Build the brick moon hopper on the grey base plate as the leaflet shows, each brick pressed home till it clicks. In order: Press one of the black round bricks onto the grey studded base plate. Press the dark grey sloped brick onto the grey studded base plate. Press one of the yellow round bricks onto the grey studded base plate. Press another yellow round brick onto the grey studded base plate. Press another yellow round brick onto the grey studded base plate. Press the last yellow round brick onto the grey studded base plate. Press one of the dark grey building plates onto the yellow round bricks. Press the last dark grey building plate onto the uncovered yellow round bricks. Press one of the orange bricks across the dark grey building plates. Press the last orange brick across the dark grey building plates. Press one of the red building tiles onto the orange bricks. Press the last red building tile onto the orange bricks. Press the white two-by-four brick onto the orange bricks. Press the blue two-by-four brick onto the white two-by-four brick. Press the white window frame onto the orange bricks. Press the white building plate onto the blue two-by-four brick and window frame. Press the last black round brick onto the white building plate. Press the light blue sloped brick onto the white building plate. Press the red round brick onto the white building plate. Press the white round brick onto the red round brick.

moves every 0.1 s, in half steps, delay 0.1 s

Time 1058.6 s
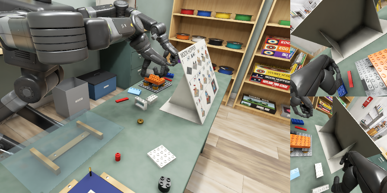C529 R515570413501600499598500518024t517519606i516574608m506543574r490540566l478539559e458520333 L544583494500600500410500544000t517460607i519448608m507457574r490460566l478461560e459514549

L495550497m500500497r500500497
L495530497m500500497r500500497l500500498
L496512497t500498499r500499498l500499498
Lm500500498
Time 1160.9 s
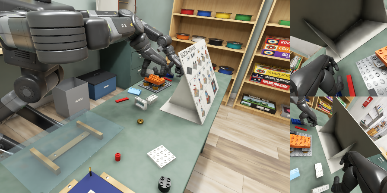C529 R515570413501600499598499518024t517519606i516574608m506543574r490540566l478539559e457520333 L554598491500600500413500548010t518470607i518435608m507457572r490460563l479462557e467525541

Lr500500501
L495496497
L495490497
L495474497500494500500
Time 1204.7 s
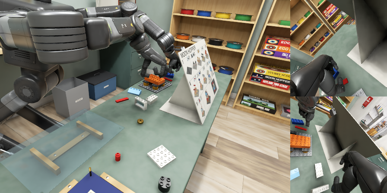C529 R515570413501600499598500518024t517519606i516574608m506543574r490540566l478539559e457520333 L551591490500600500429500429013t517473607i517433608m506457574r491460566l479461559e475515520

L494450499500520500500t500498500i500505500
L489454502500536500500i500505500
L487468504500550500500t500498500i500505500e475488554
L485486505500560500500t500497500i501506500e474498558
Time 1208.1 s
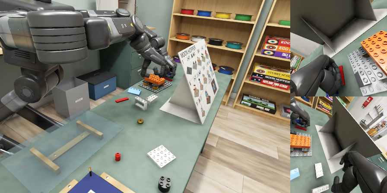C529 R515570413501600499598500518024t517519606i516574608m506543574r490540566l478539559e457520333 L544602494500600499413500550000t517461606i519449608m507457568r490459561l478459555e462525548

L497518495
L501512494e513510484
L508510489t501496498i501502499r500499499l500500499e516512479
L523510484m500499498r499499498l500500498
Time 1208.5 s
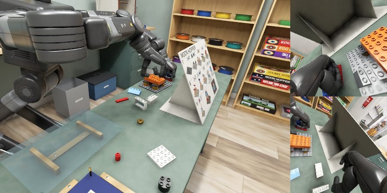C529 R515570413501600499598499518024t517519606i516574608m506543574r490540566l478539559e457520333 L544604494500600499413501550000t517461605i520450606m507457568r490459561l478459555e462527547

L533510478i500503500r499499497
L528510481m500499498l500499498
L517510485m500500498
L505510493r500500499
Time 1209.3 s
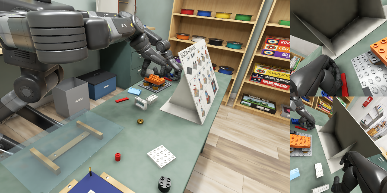C529 R515570413501600499598500518024t517519606i516574608m506543574r490540566l478539559e458520333 L552604490500600499413500550000t517461606i520450607m507456565r490458558l478459552e467529540

L495456497t500507501i499489500m500502504r500500502l501501504
L495468497t500510499i498484501m500500506r500502506l501502506
Lt499511501i498486501m500500504r500500504l500501503
Lt500508501m499499506r500499503l500500502
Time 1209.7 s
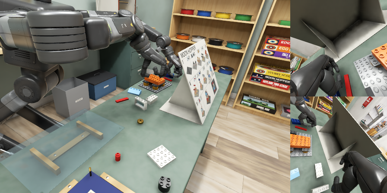C529 R515570413501600499598499518024t517519606i516574608m506543574r490540566l478539559e457520333 L552598490500600499413501550003t518466606i518440607m507457569r490459561l479460556e466526542

Lt500504501r500500502l500500502
L495500497r500500502
L495496497m500500501
L495488497r500501501
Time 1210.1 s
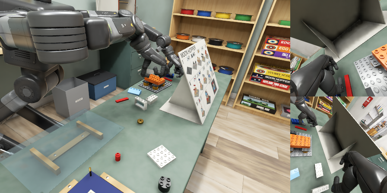C529 R515570413501600499598500518024t517519606i516574608m506543574r490540566l478539559e457520333 L552598490500600499413500550014t517474607i517432608m506456574r490459564l478461559e466526542

L495474497502496500500r500501501e503490495
L496456497502486500500e501474494
L496450497500472500500e502466492
L495460497500456500500e502466488
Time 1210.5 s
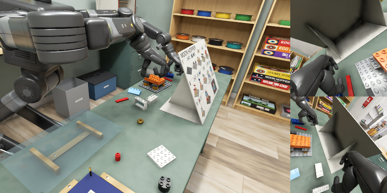C529 R515570413501600499598500518024t517519606i516574608m506543574r490540566l478539559e458520333 L552593490500600500411500546014t517474607i517432608m506456574r490460566l478461559e466522542

L493478496500444500500e509466477
L495492497500436500500
L496498497500432500500
L495502497502432500500
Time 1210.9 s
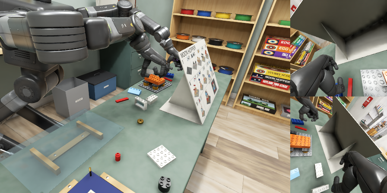C529 R515570413501600499598499518024t517519606i516574608m506543574r490540566l478539559e457520333 L552587490500600500401500512014t517474607i517432608m506456574r490460566l478461559e466513539

L495500497502432500500
L495500497500432500500e525498448
L495500497500434500500
L495500497500436500500
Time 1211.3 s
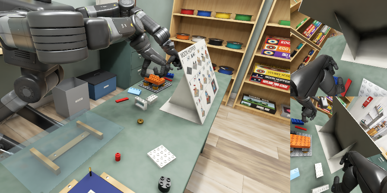C529 R515570413501600499598500518024t517519606i516574608m506543574r490540566l478539559e457520333 L551587490500600500406500466014t517474607i517432608m506456574r490460566l478461559e470511530

L495502497500444500500
L496504499500458500500
L496508499502474500500
L496516499
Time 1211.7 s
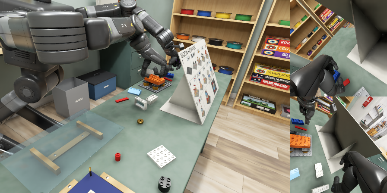C529 R515570413501600499598500518024t517519606i516574608m506543574r490540566l478539559e458520333 L551587490500600500426500433014t517474607i517432608m506456574r490460566l478461559e474511522

L496522497
L498518500500500500500
L498510498
hold
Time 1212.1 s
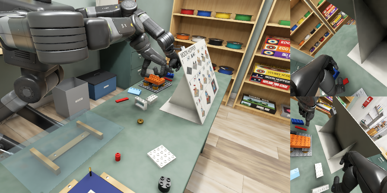C529 R515570413501600499598500518024t517519606i516574608m506543574r490540566l478539559e458520333 L551591490500600500429500429014t517474607i517432608m506456574r490460566l478461559e475514520

hold
hold
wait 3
L496494499t500495500i501505500
L496484499500502500500
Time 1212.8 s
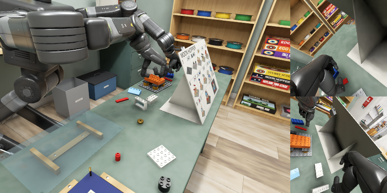C529 R515570413501600499598500518024t517519606i516574608m506543574r490540566l478539559e458520333 L551591490500600500429500429014t517474607i517432608m506456574r490460566l478461559e475514520

L494464499500508500500i500506500e492484511
L492450500500520498500i500506500e488474522
L489452502500536498500t500499500i500506500
L487470504500550500500t500498500i501506500
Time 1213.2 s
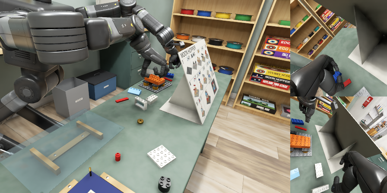C529 R515570413501600499598500518024t517519606i516574608m506543574r490540566l478539559e458520333 L551584490501600500423500436006t517469607i518440609m506456574r490460566l478461559e473509522

L485486505500562500500t500497499i501506499
L485496505500566500500t500496499i501506499e472506562
L485500505500568500500t500496500i500505500
L483500503500566500500t500497500i500503500
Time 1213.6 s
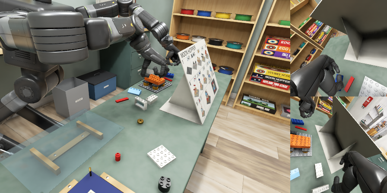C529 R515570413501600499598499518024t517519606i516574608m506543574r490540566l478539559e458520333 L548581492500600500403500474000t517465606i519447608m506456574r490460566l478461559e467507534

L483502505500568500500t500497500
L483500505500568500500t500497500
L483500505500566500500t500496500
L485502503500560500500t500496500e489534526
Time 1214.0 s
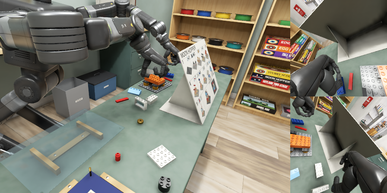C529 R515570413501600499598500518024t517519606i516574608m506543574r490540566l478539559e458520333 L545581493500600500402500521000t518462607i519448608m506457574r490460566l478461559e462510545

L487514504500548500500t500500499i500501499e497536516
L489528502500534500500t501498498i501504498m500500498r500500499l501500499e503536507
L492548498500518500500m500500497r500500497l501500498
L493558496i501504498m500500497l501500497
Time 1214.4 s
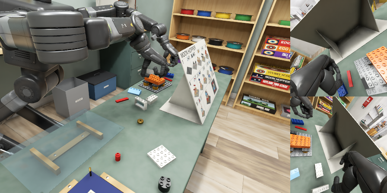C529 R515570413501600499598499518024t517519606i516574608m506543574r490540566l478539559e457520333 L544584494500600500413500549000t518460606i519449608m506457573r490460565l479461559e459515549

L495552497t500498499i500502498m500500497r500500497
L496532497i500502499m500500497r500499498l500500498
Lr500499498l500499498
L495504497
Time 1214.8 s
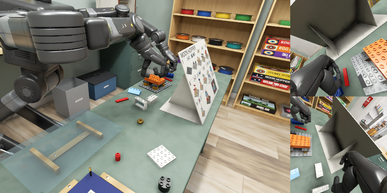C529 R515570413501600499598500518024t517519606i516574608m506543574r490540566l478539559e457520333 L544593494500600500413500550000t518461606i519449608m506456569r490459562l479460556e461519549

hold
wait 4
L496514497
L496528497t500499499
L496540497
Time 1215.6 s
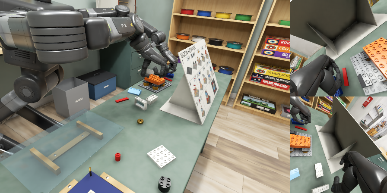C529 R515570413501600499598499518024t517519606i516574608m506543574r490540566l478539559e457520333 L544595494500600500413500550000t518461606i519449608m506456569r490459561l479460555e461520548

L495542497i500501499e513524488
L495536497
L495528497
L495522497
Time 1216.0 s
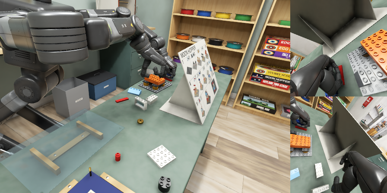C529 R515570413501600499598500518024t517519606i516574608m506543574r490540566l478539559e458520333 L544602494500600500413500550000t518461606i519449608m506456569r490459561l479460555e462523547

L495518495
L501512494
L508510489i500501500
L523510484t500496499i500502500m500500499r500500499
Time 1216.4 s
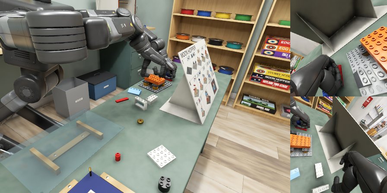C529 R515570413501600499598499518024t517519606i516574608m506543574r490540566l478539559e457520333 L545604494500600500413501550000t517461605i520450606m506457569r490459561l479460555e463525546

L533510478m500499498r500499498l500500499
L528510481m500500497l500500498
L517510485i500502500m500499498r500499498l500499498
Lm500500498
